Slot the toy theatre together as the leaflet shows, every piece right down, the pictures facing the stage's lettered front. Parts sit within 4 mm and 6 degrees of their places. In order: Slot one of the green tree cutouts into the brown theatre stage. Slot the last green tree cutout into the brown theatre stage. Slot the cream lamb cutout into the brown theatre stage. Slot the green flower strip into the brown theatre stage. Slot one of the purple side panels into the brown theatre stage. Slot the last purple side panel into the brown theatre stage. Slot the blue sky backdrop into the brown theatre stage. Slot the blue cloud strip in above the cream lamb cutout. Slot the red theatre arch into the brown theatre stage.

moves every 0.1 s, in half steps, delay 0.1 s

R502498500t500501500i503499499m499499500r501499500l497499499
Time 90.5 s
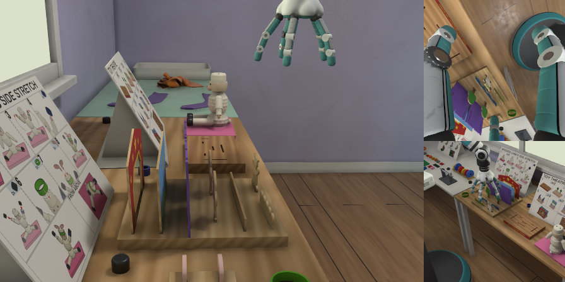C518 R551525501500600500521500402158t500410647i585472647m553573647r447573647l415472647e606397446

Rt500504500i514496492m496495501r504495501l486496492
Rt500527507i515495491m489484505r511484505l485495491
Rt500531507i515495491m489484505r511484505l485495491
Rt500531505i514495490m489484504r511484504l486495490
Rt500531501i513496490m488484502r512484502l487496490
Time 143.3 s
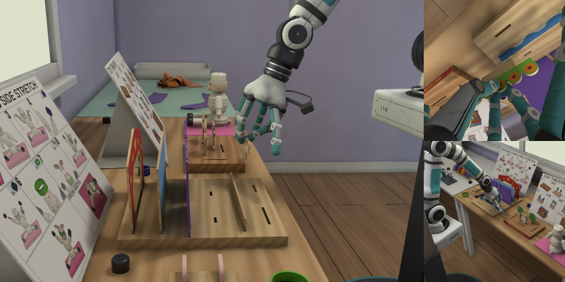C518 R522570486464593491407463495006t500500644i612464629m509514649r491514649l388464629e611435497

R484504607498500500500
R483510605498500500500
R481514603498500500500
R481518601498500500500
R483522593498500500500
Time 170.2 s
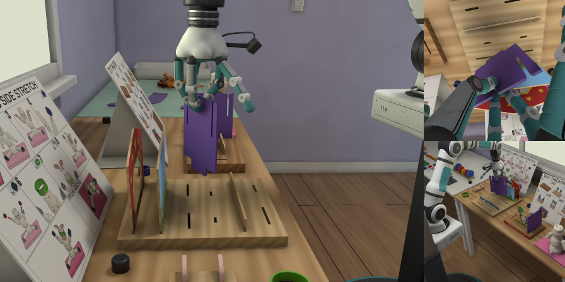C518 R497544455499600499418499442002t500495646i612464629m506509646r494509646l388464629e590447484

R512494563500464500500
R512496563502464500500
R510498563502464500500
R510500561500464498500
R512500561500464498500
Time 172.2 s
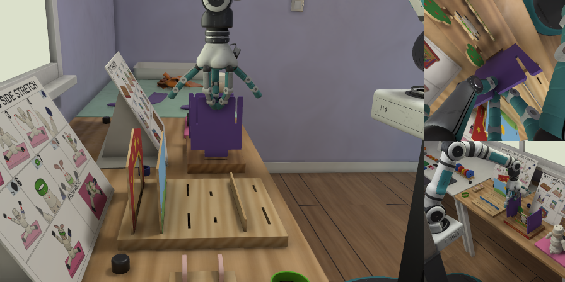C518 R505556508501600499507499400002t500495646i612464629m506509646r494509646l388464629e593444501

hold
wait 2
R502498500
R502500498
hold
hold
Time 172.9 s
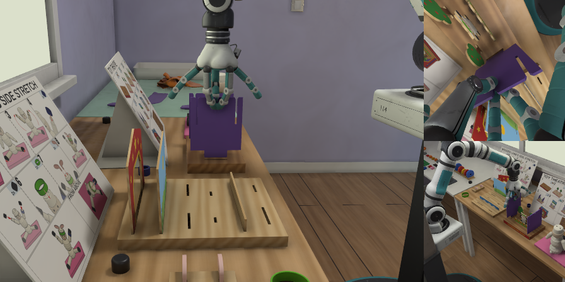C518 R505556508501600500507500400002t500495646i612464629m506509646r494509646l388464629e593444501

hold
R502502502
R502508502502502500500
R502510502
R502510500
R502508500
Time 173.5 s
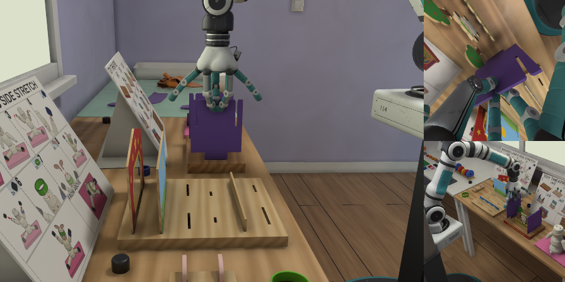C518 R505558508501600500507500400002t500495646i612464629m506509646r494509646l388464629e592444501

R500508500
hold
R502500502
hold
hold
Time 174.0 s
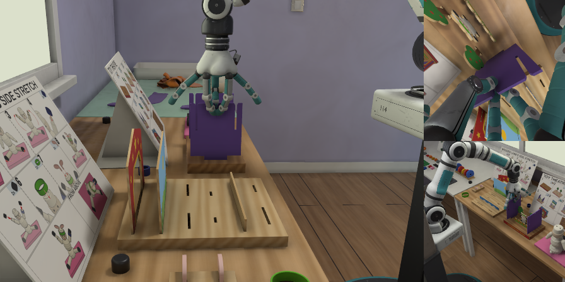C518 R505560508501600500507500400002t500495646i612464629m506509646r494509646l388464629e591445501

R502506502
R502516500
R502516500
R500510502
hold
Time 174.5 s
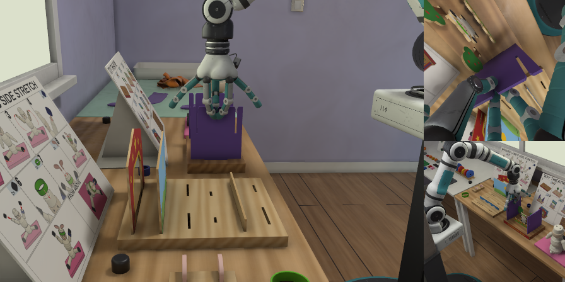C518 R505563508501600500507500400001t500495646i612464629m506509646r494509645l388464629e590445501

hold
hold
Rt500492499m505506500r495506500
Rt500489500
Rt500489500m505507500r495506500
R502498500t500488499m504507500r496506500
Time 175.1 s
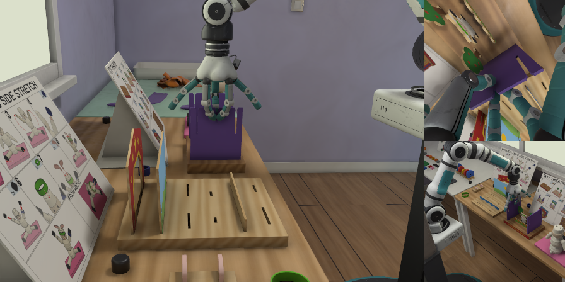C518 R505563508501600500507500400016t500486646i612464629m510514645r491514645l388464629e590446501

Rt500491501m502502501r498502501
Rt500494501m500500501
Rr500499502
hold
hold
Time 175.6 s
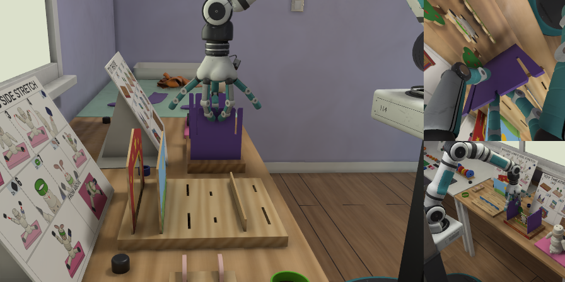C518 R505563508501600500507500400025t500477646i612464629m511516646r489516647l388464629e590446501

hold
Rm500499501
R502494502
R502468502
R499442496
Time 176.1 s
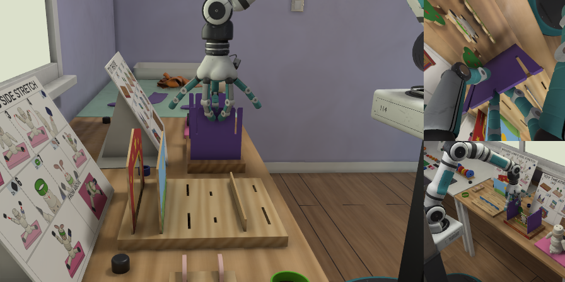C518 R505561508501600500507500400024t500477646i612464629m511515647r489515647l388464629e591445501

R491430473500510500500
R480436449500522500500
R477454441498530500500
R478472447498534502500
R481480453498536502500
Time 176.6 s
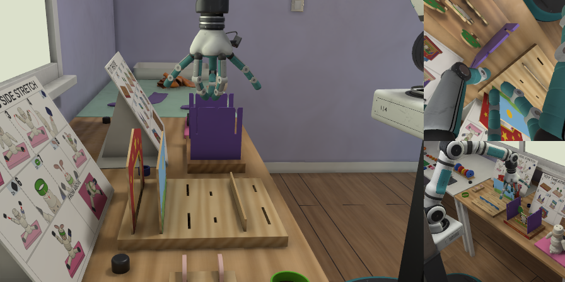C518 R500547496500600500486500401024t500477646i612464629m511515647r489515647l388464629e593443497

R483484454498538500500
R481488455498538500500
R481490453498538502500
R481492453496538503500
R481494453496538503500
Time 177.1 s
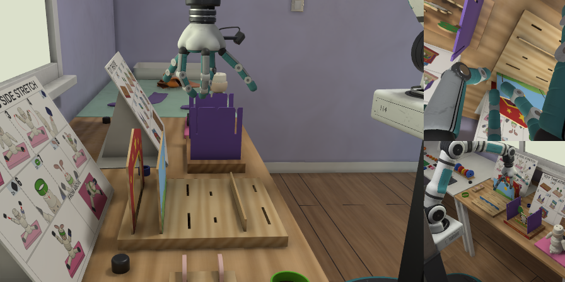C518 R494544483499600499451498413024t500477646i612464629m511515647r489515647l388464629e590445493

R481498453498536502500
R481500453498536502500
R481500453498538502500
R481500455498538502500
R481502455498536502500
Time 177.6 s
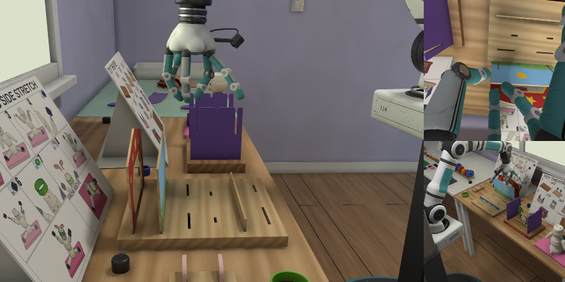C518 R488544470497600499424497435024t500477646i612464629m511515647r489515647l388464629e586449488

R481506453496536503500
R481508453496538503500
R483510454498538500500
R483512454498538500500
R481516455498538502500
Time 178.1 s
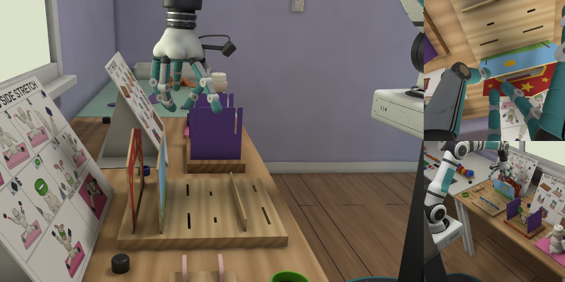C518 R483547456495600499406495466024t500477646i612464629m511515647r489515647l388464629e580454482

R479520453498536502500
R478526449498534502500
R481536453498526502500
R485540462498514502500
R492526481498506502500
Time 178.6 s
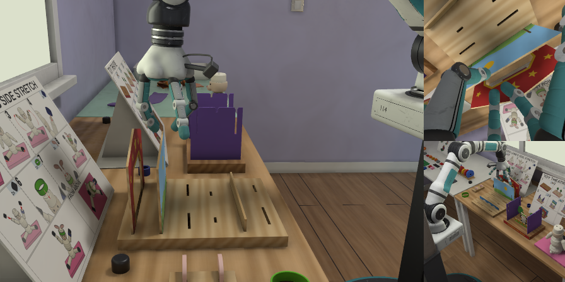C518 R477556443494600500401494492024t500477646i612464629m511515647r489515647l388464629e574463475

R499506496
hold
hold
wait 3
R501498504
hold
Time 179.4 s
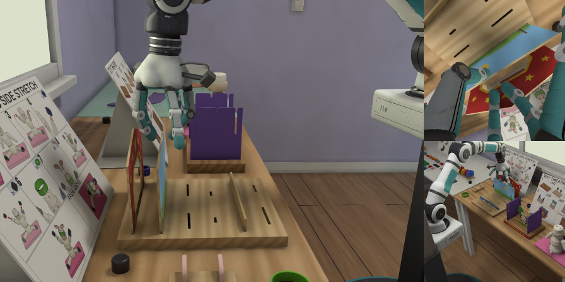C518 R477557443493600499401493493024t500477646i612464629m511515647r489515647l388464629e573463475

hold
hold
R503524504
R503548504
R505548503
R507530503
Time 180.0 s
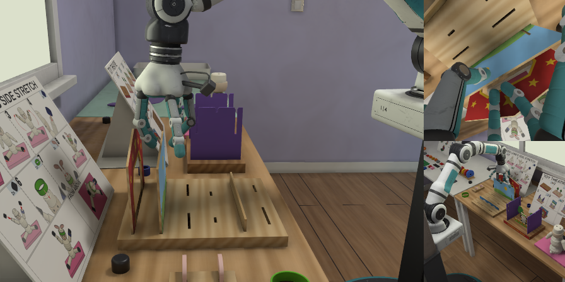C518 R477564443493600499400493493024t500477646i612464629m511515647r489515647l388464629e572466475

R509514502
hold
R500498502
hold
Rt500510501m495494500r505493500
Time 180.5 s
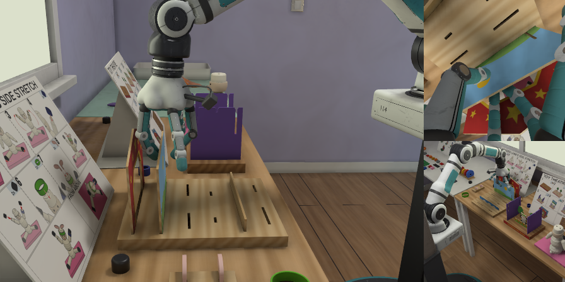C518 R478567443493600499401493493024t500477646i612464629m511515647r489515647l388464629e572466475

Rt500515498m492490495r507490496
Rt500516497m492489494r508489495
Rt500518493m491488492r509488492
Rt500517491m492491493r508490493
Rt500522487m491489492r509489492
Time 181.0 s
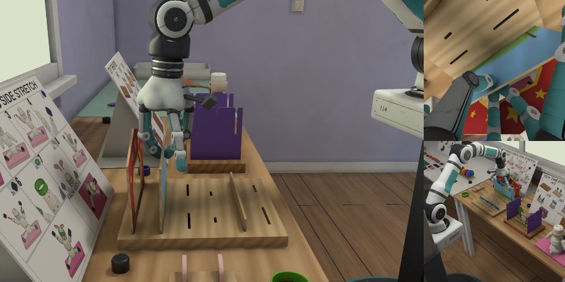C518 R478567443493600499400493493002t500492646i612464629m506507645r494507645l388464629e572466475

Rt500523485m490488491r510488490
hold
R502498502t500521486m490487490
Rt500520486r510486489
hold
Rm491486489
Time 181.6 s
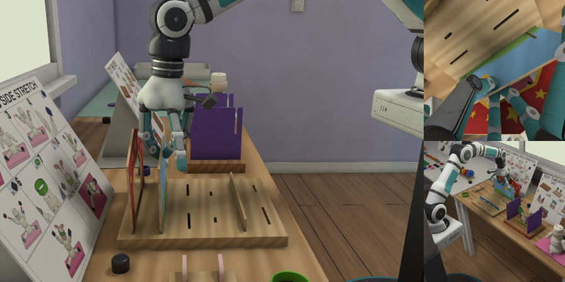C518 R478567443493600499400493493002t500494646i612464629m506509645r494509646l388464629e572466475

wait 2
R502492502
R505484503
R505464503
R503450504
R502460502
hold
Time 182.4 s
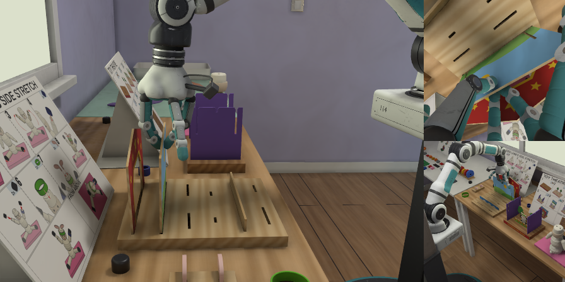C518 R478559443493600499401493493002t500494646i612464629m506508645r494509646l388464629e574463475

hold
R500498502
R501492504
R503472516
R506448529
